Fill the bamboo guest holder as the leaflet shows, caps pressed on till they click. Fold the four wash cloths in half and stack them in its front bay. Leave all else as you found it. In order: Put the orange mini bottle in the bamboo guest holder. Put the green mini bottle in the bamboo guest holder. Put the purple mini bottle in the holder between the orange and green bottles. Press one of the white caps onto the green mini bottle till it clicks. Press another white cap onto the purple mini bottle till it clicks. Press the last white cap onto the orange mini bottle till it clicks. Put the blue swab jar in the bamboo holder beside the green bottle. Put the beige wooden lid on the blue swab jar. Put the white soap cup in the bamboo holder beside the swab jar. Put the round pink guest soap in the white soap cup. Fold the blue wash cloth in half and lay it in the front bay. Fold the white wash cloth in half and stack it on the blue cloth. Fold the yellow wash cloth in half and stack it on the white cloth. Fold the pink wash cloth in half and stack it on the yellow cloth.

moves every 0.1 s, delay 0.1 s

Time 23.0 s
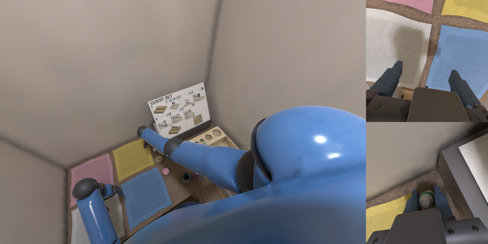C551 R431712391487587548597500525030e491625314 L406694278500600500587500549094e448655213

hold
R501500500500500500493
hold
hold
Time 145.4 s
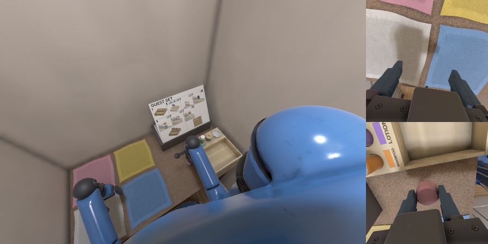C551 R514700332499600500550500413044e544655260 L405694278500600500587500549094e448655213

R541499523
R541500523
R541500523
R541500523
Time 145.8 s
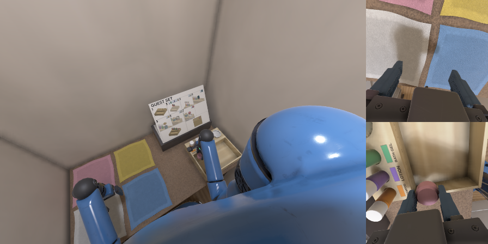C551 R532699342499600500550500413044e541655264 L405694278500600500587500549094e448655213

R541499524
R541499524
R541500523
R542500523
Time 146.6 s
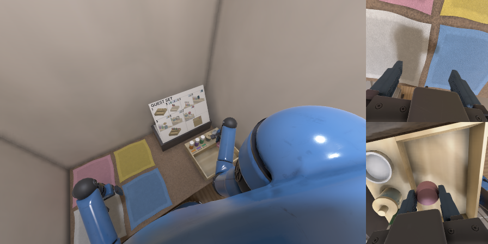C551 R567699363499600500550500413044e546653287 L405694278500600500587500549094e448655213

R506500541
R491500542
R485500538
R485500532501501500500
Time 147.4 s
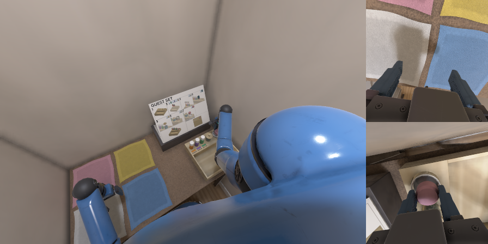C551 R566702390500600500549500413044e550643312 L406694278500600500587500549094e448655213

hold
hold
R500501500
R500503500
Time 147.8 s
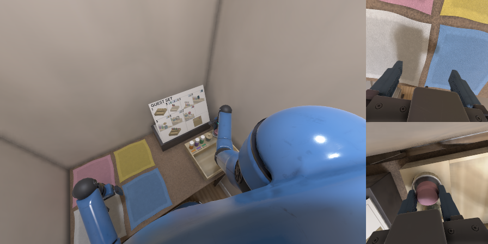C551 R566702390500600500549500413044e550643312 L405694278500600500587500549094e448655213

R500504500
R500504500
R500504500
R500504500
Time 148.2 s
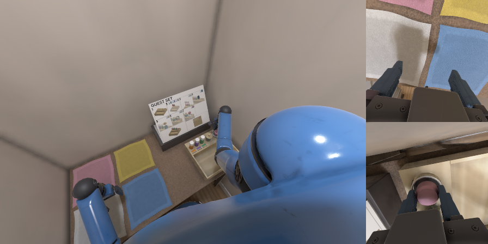C551 R566704390500600500549500413044e550643312 L405694278500600500587500549094e448655213

R500504500
R500504500
R500503500
R500503500
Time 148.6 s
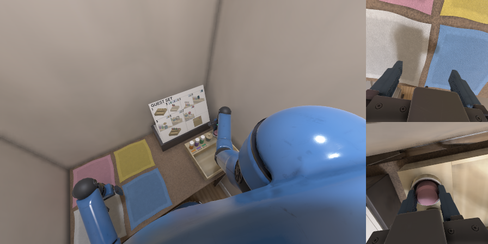C551 R566706390500600500549500413044e550643312 L405694278500600500587500549094e448655213

R500504499
R500500500
hold
R500500500
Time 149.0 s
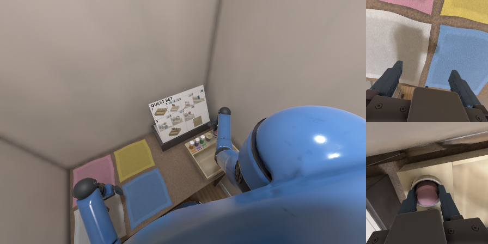C551 R566707391500600500549500413044e550643313 L406694278500600500587500549094e448655214

hold
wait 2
R500500500500500500513
hold
R500500499
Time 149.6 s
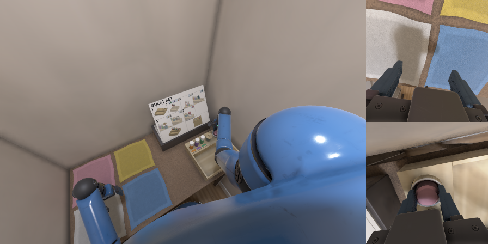C551 R566707391500600500549500413044e550643312 L406694278500600500587500549094e448655213

hold
hold
hold
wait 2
R500490500 L501500500500498500500
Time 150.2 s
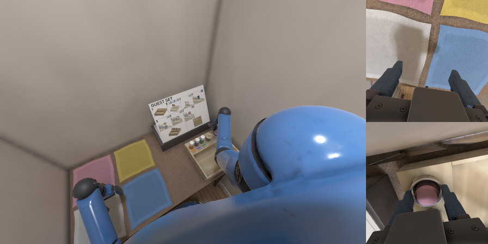C551 R566707390500600500549500413057e550643312 L405694278500600500587500549094e448655213

R500481499500498500500 L501501500500496500497
R501479491500494500500 L502502500500495500500
R501482482500489500500 L503503499500493500500
R502488475500485500500 L503503499500492500495
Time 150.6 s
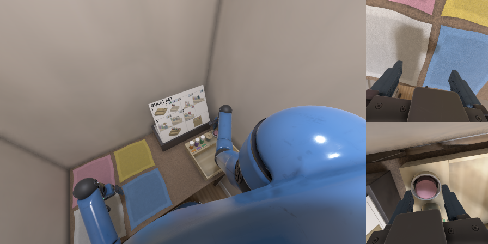C551 R566700389500600500553500415057e550644310 L406694278500600500584500554094e448655213

R502496472499483500500 L503503499500492500500
R502499471499483500500 L503503499500492500500
R502500471500483500500 L503503500500492500496
R501500472500483500500 L503503500500492500500
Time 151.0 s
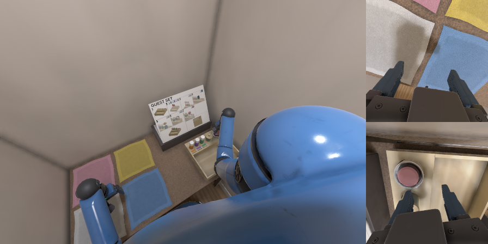C551 R567697376500600500574500433057e548650297 L407696278500600500576500565085e449655212

R500500473500483500497 L503503500500492500500
R497499474499483500497 L503503500500492500500
R492500475499483500500 L503502499500491500496
R487500478500483500500 L502502499500491500500
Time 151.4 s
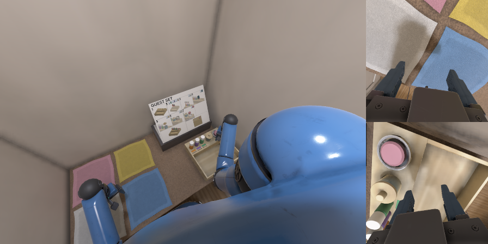C551 R567697365500600500588500452054e546653289 L409697278500600500568500573085e449655211

R483500481500483500500 L502503500501492500500
R479501483500482500500 L503503500501492500500
R476501484500482500500 L503503500500492500496
R475501485500483500500 L503503500500492500500
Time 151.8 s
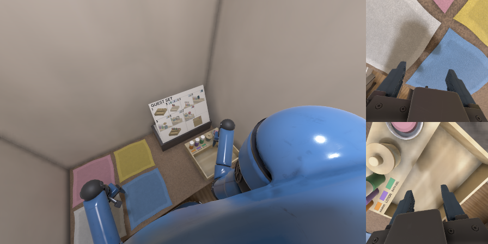C551 R558697355500600500598500481054e542655277 L410699278500600500557500583077e450655210

R475501485499483500497 L503503500500492500500
R476501485499483500500 L503502500500492500500
R476501485500483500500 L503503500500492500496
R475501484500483501500 L503503500500492500500
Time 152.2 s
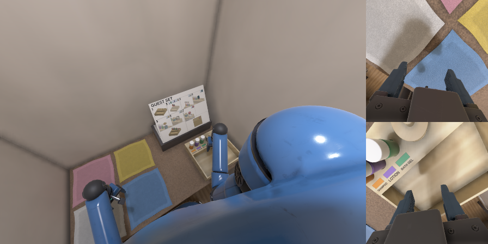C551 R548698349500600500600500504054e541655271 L411700278500600500547500588077e450655209

R475501484500483501500 L503503499500492500500
R476501485500483500500 L503503499500492500500
R476501485500483500500 L503503500500492500496
R476501484500483501500 L503503500500492500500
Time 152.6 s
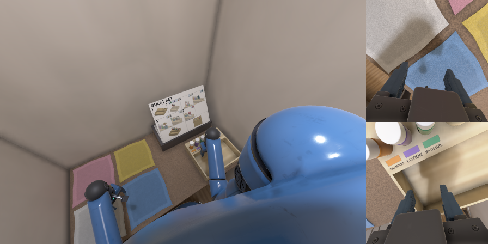C551 R537698342501600500595499531051e541655264 L413701278500600500535500593073e451655208

R477501485500484501500 L502502500500492500500
R486500491500490500500 L501501500
hold
hold
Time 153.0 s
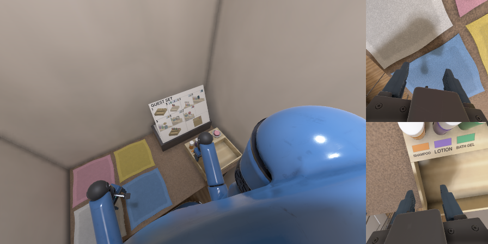C551 R528698337501600500586499551051e542655259 L413702278500600500526500597069e451655208

hold
hold
R488501493499493501497 L502501500501496499497
R477501487499486501500 L503502499501492499496
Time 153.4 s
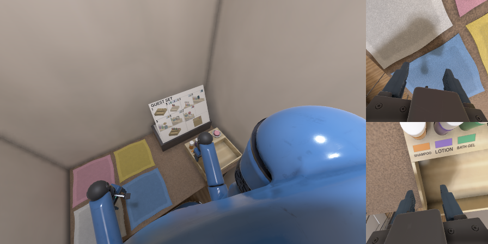C551 R528698336500600500585500552051e543655258 L414702278500600500525500597069e451655207

R474500484500483500500 L503503499500492500500
R475501484500482500500 L503503500500492500500
R476501485500482501500 L503503500500492500496
R476500485500483501500 L503503500500492500496
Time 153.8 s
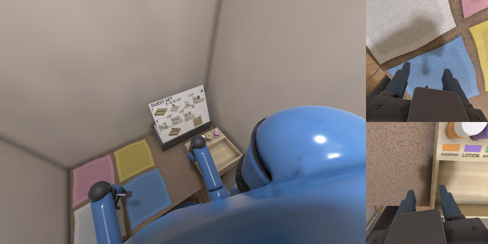C551 R518699330500600500571500570048e545654257 L415704278500600500514500599065e451655207

R475501485500483501500 L503503500500492500500
R475501485500483501497 L503502499500492500500
R475501484499483500500 L503503499500492500500
R475500484499482500500 L503503500500492500496
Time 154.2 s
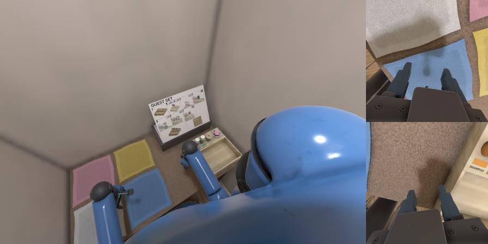C551 R507699323500600500550500587045e548654256 L416705278500600500501500600061e451654206

R475500485500483501500 L503503500500492500500
R475501485500483501500 L503503500500491500500
R475503485500483501500 L503503500500491500500
R474504485500483501497 L503502500500492500496
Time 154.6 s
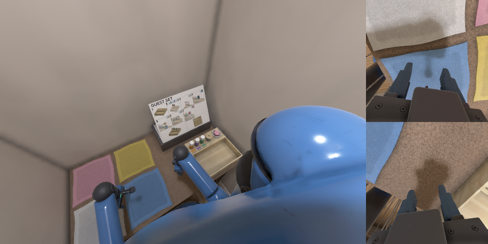C551 R495700317500600500525500597045e549654259 L417707278500600500488500599057e451654205

R473505485499483500500 L503502500500492500500
R473507485499482500500 L503503500500492500500
R472509485500482501500 L503503500501492500500
R471510486500483501500 L503504500501492500495
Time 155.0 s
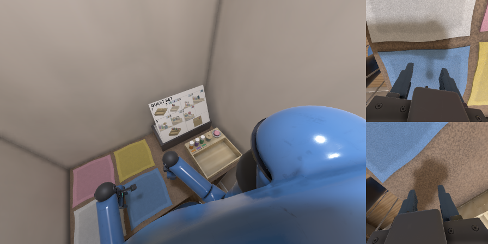C551 R483702310500600500498500600042e547655264 L419708278500600500475500597053e451654205

R471510486500483500500 L504507500500492500500
R471510486500483500500 L505511500500492500496
R471511485499483501500 L505515501500492499500
R472512486499483501497 L506517501500492499497
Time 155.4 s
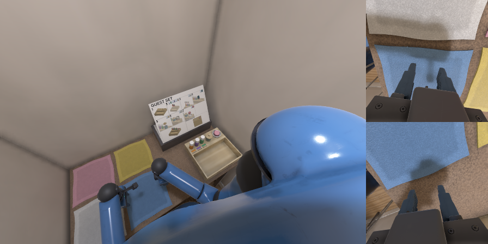C551 R469708303500600500468500595042e540655269 L421712278500600500462500592044e451654204

R477517489500486501500 L506516501500493500500
R484523492500491500500 L505513501500494500500
R492522495500496500500 L504510501500495500500
R498517499500499501500 L503507500500497500500
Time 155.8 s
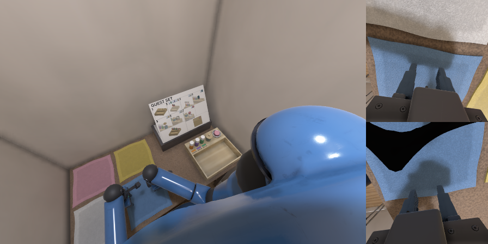C551 R460716298500600500451501587039e535655271 L423719278500600500452500588041e451654204

R501509500
R501503500
R500500500 L500500500
hold
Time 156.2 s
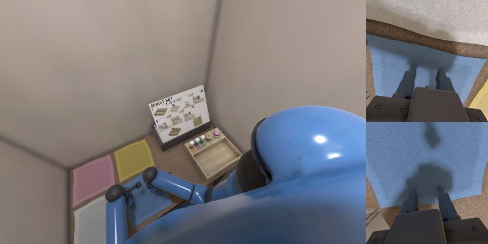C551 R460720298500600500451500587039e535655271 L424720278500600500451500587041e451654203

R500501500 L500501500
R500507500 L500507500
R500513500 L500513500
R501513500 L499512500
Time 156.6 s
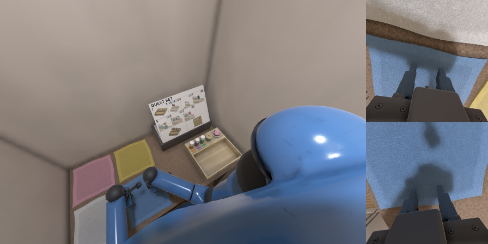C551 R460721298499600500451500587039e535655271 L424722278500600500451500587041e451654204

R500510500 L499509500500499501500
R500505500 L500505500
R500501500501499500500
L500500500
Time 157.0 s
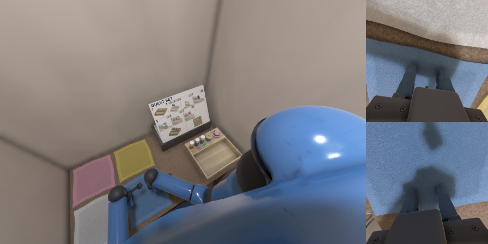C551 R460726298500600500451500587039e534655271 L423726278500600500450500587041e451654204

hold
hold
R500501500 L500501500500500500497
R500502500 L500502500
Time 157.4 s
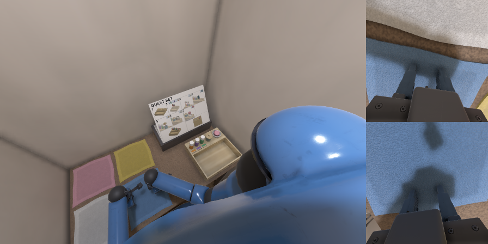C551 R460726298500600500450499587039e534655271 L423726278500600500450500587041e451654204

L500502500
R500501500 L500503500
R500502500
hold
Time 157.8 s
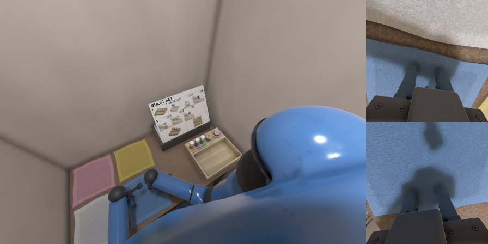C551 R460726298500600500450499587039e534655271 L423727278500600500450500587038e451654204

L500502500
hold
R500502500
R500502500499500500495 L500502500500500500497
hold
L500503500
hold
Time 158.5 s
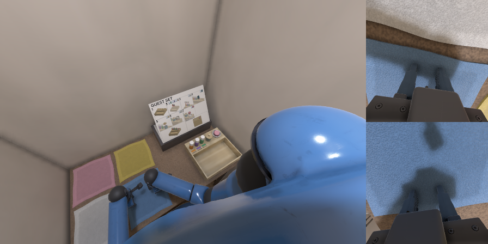C551 R459727298500600500450500587035e534655271 L423727279499600500450500587036e450654205

L500502500
hold
R500502500500500499495 L500502500500500500494
hold
R500501500500500500494 L500503500501500499494
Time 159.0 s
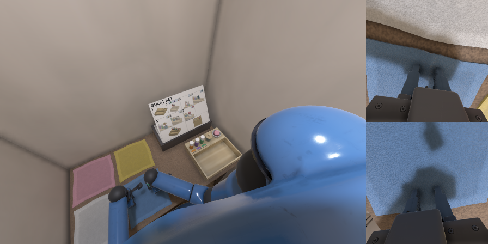C551 R459727298500600500450500587031e533655271 L423727278499600500450500587030e450654204

hold
R500502500500500500495 L500502500500500500495
hold
R500502500500500500494 L500502500500500500494
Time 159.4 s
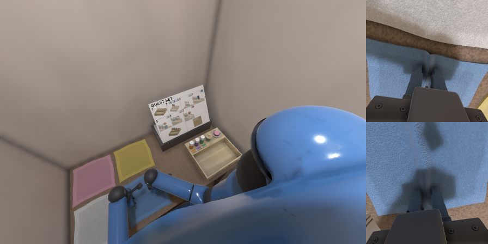C551 R459727298500600500450500587020e533655271 L423727278500600500450500587021e451654204

hold
R500502500500500500495 L500503500500500500495
hold
R500502500500500500497 L500502500500500500496
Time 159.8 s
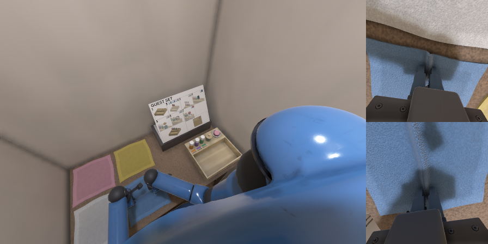C551 R459727298500600500450500587011e533655271 L423727279500600500450500587011e451654204

hold
L499503500
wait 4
L500502500
hold
hold
L500503500
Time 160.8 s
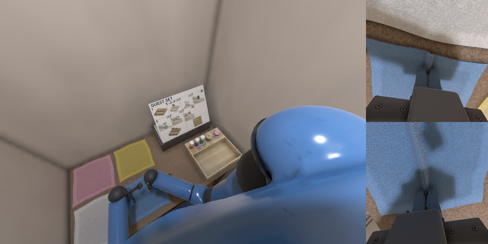C551 R459727298500600500450500587007e534655271 L423727279500600500450499587006e451654204

hold
R500503500
hold
R500502500 L499502500
hold
L500503500
hold
hold
hold
L500502500
hold
hold
L500503500
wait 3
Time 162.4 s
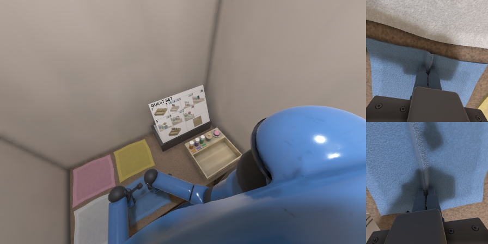C551 R459727298500600500450500587007e534655271 L423727278500600500450500587006e451654204

L500502500
hold
hold
L500503500
hold
hold
hold
L500502500
hold
hold
L500503500
hold
hold
hold
hold
hold
hold
hold
L500502500
hold
L500503500
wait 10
R500497500 L500498500
R500492500 L500493500
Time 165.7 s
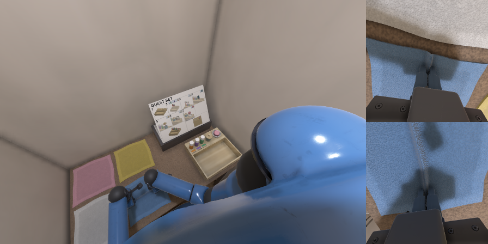C551 R459727298500600500450500587007e534655271 L423727279500600500450499587006e451654204

R500485501499500500495 L500485500500501500500
R500479501 L500478499
R501476500 L501477498
R501476499 L501477498
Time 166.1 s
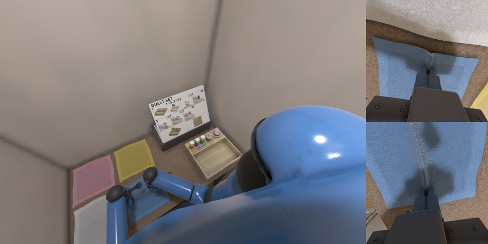C551 R460720298500600499450500587004e535655271 L424720278500600501451499587006e451654203

R501477498 L501477498499500500500
R501478498 L501477498
R501478498 L501477498
R501477498 L501477497
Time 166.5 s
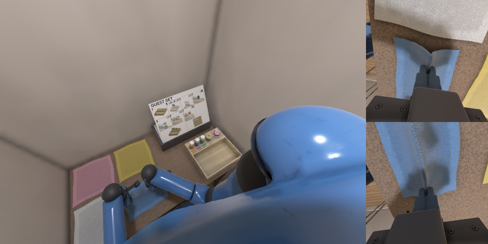C551 R460710298500600500450500587004e535655270 L424710277500600500451500587006e451654202

R501477498 L502477497
R501477497 L502478497
R502480497 L501480498
R501483498 L501483498
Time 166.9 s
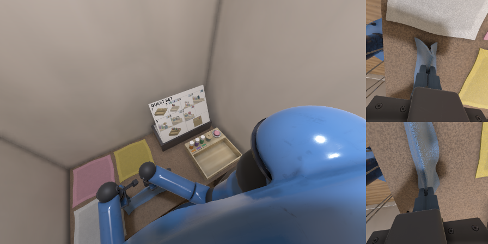C551 R460699296500600500451500587004e535655270 L425700276500600500451500587006e451654202

R501487499 L501487499
R501491499500500499500 L500491499
R500495500 L500495500
hold
